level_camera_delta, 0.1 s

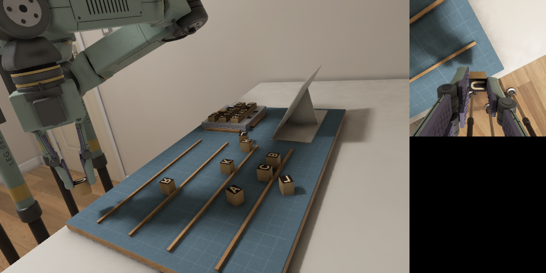R -245 198 392, 0 100 -1, -88 0 -47, 21. Base. Camera 295, -6 39 92, 99 16 0

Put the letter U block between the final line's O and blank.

R528497540501473500490
